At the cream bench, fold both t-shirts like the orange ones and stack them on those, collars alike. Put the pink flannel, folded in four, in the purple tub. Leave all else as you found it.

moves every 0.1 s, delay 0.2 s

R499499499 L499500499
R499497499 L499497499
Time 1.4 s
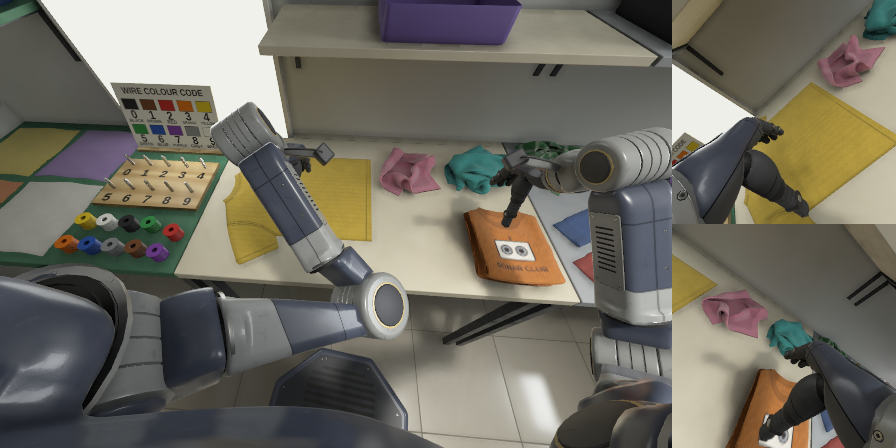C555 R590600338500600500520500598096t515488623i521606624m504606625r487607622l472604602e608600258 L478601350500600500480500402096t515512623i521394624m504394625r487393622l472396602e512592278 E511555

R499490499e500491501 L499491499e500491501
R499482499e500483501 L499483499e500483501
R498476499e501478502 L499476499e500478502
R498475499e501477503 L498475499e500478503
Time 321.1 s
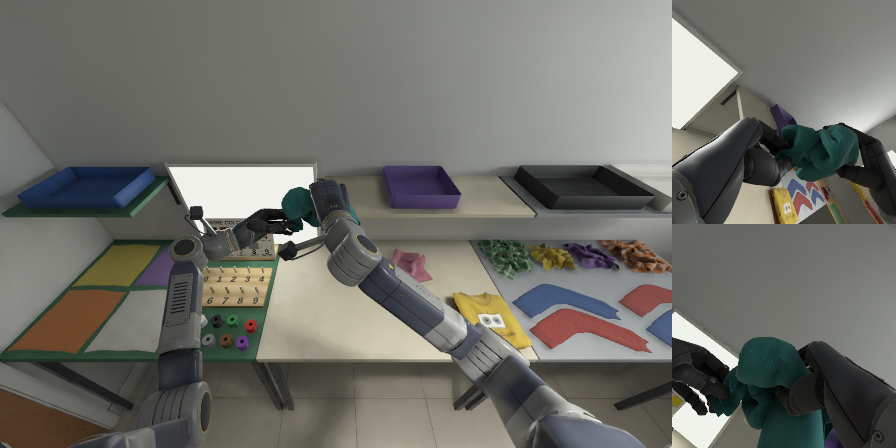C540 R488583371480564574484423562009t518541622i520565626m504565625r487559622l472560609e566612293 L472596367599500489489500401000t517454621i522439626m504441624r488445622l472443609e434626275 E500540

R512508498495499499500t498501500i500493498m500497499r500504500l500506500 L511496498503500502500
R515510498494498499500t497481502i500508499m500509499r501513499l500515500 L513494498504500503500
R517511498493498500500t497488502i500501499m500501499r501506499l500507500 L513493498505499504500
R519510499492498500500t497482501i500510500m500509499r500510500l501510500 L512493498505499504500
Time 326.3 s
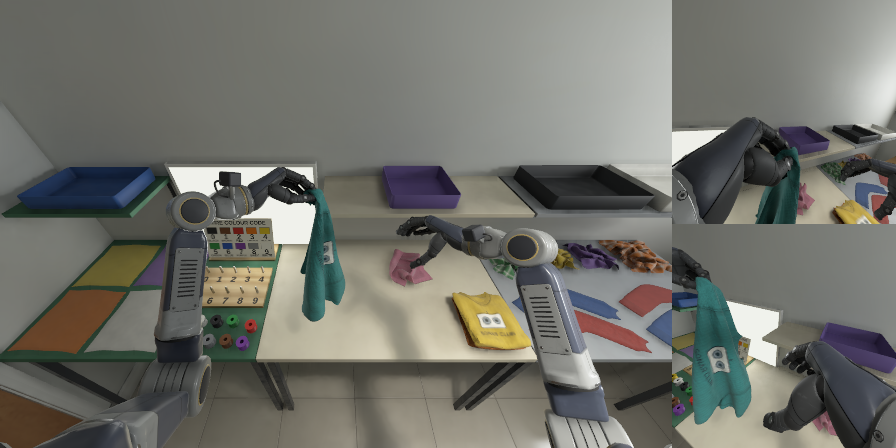C540 R544605355440579511484474595078t515501624i521593625m504593625r487594622l473592608e593619264 L486575365584553513491537408000t517453621i522439626m504441624r488445622l472443609e431619285 E500540

hold
hold
hold
hold
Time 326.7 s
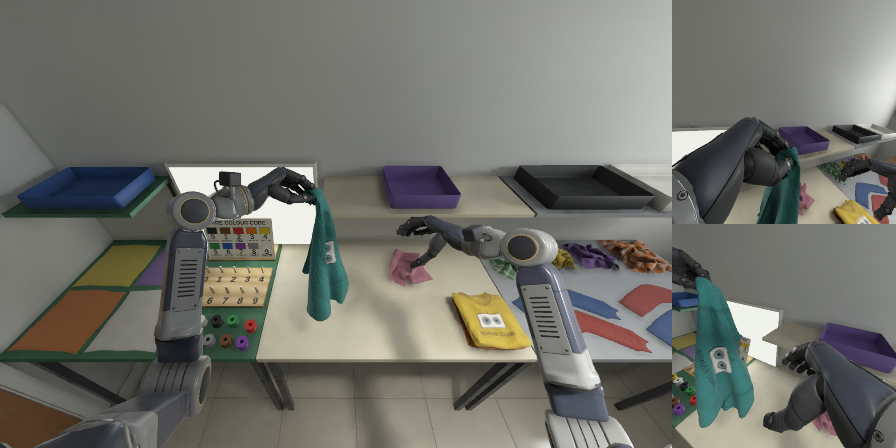C540 R544605355440579511484474595078t515501624i521593625m504593625r487594622l473592608e593619264 L486575365584553513491537408000t517453621i522439626m504441624r488445622l472443609e431619285 E500540

hold
hold
hold
hold
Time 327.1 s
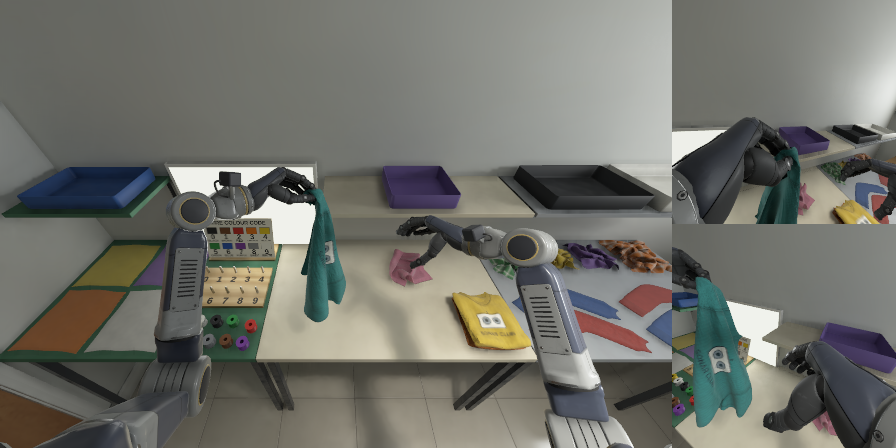C540 R544605355440579511484474595078t515501624i521593625m504593625r487594622l473592608e593619264 L486575365584553513491537408000t517453621i522439626m504441624r488445622l472443609e431619285 E500540

hold
hold
hold
hold
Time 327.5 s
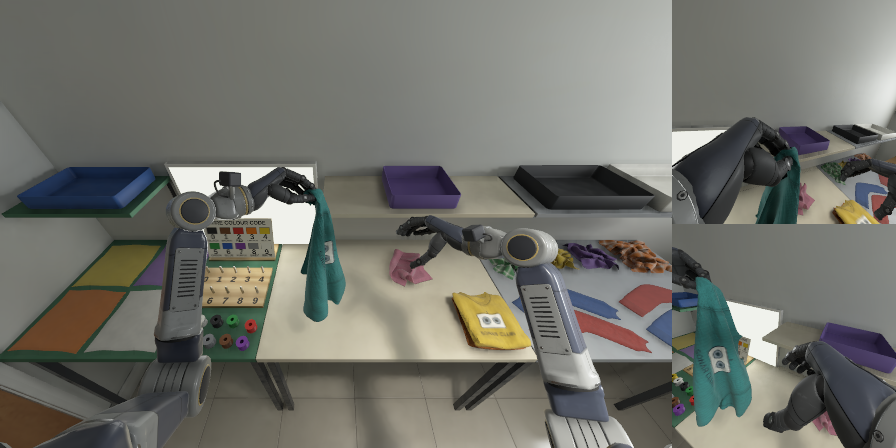C540 R544605355440579511484474595078t515501624i521593625m504593625r487594622l473592608e593619264 L486575365584553513491537408000t517453621i522439626m504441624r488446622l472443609e431619285 E500540

hold
hold
hold
hold
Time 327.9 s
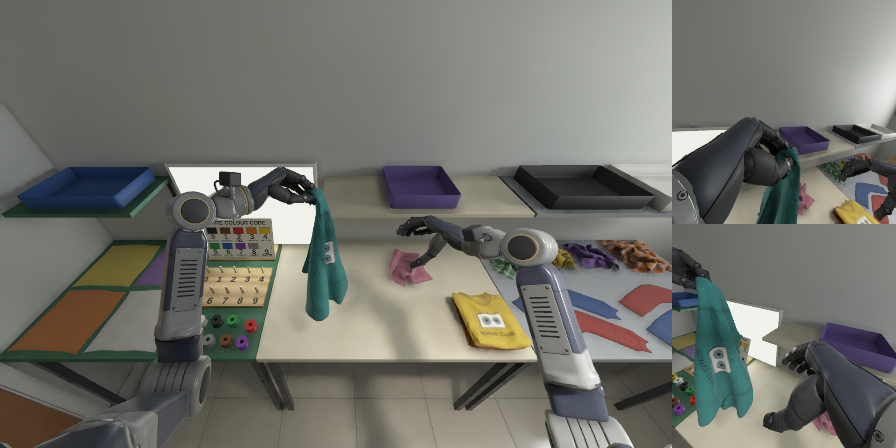C540 R544605355440579511484474595078t515501624i521593625m504593625r487594622l473592608e593619264 L486575365584553513491537408000t517453621i522439626m504441624r488445622l472443609e431619285 E500540

hold
hold
hold
hold
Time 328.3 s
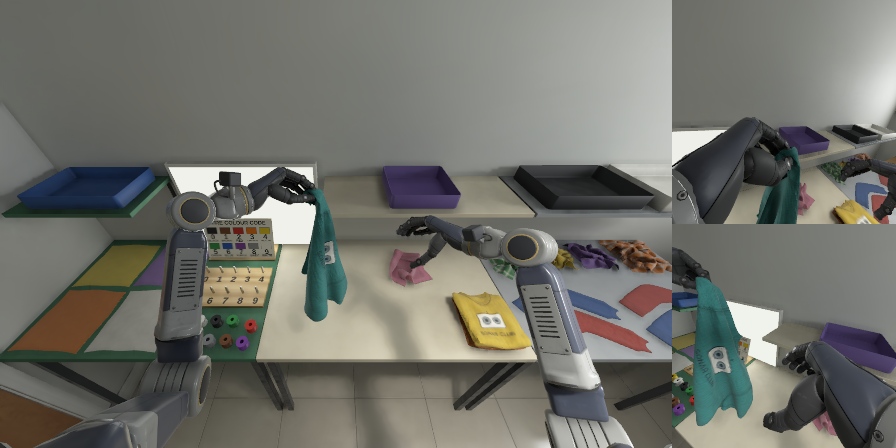C540 R544605355440579511484474595078t515501624i521593625m504593625r487594622l473592608e593619264 L486575365584553513491537408000t517453621i522439626m504441624r488446622l472443609e431619285 E500540

hold
hold
hold
hold
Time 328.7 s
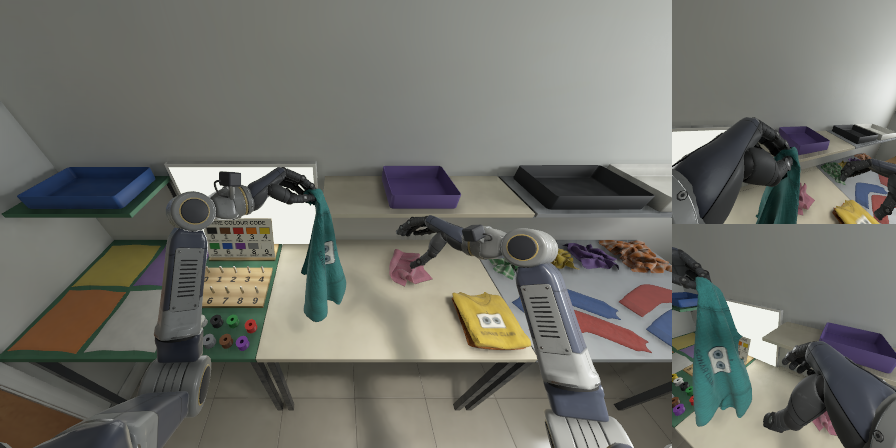C540 R544605355440579511484474595078t515501624i521593625m504593625r487594622l473592608e593619264 L486575365584553513491537408000t517453621i522439626m504441624r488445622l472443609e431619285 E500540

hold
hold
hold
hold
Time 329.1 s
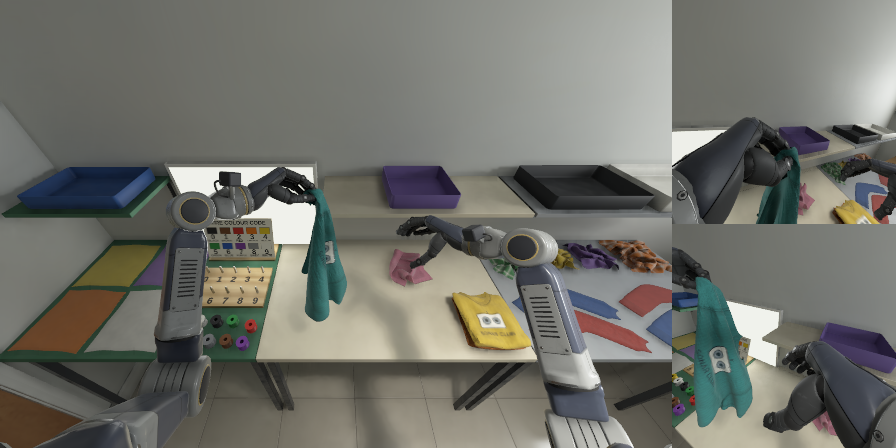C540 R544605355440579511484474595078t515501624i521593625m504593625r487594622l473592608e593619264 L486575365584553513491537408000t517453621i522439626m504441624r488445622l472443609e431619285 E500540

R501501496 L501499499500499501500
R502502494501501502500 L502499499500497501500
R503504492501501503500 L504499499501495501500
R504505490501502503500 L506500500501493501500
R504506487501502504500 L507499501500492501500
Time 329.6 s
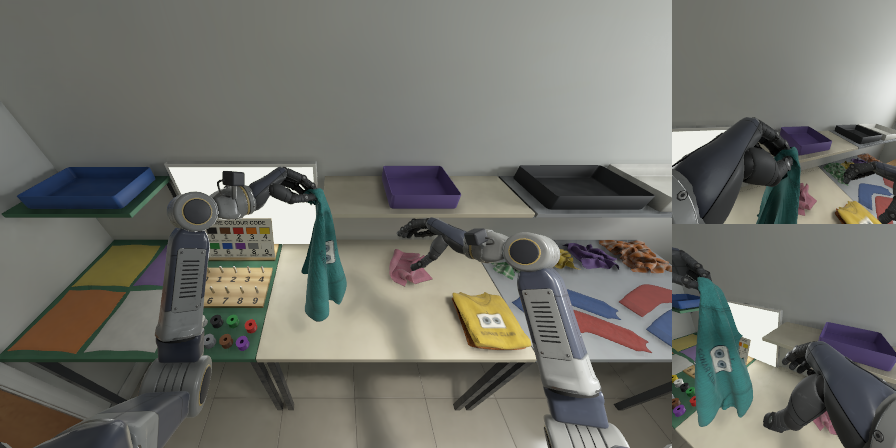C540 R545606354438578512485473595077t515501624i521593625m504593625r487594622l473592608e592620262 L486575366583554516493537407000t517453621i522439626m504441624r488446622l472443609e432619285 E500540

R505507486501502505500 L508499501500491501500
R505508486501502506500 L508499501500490501500
R504509486501502505500 L508500501500489502500
R504510487501502505500 L507499501500489502500
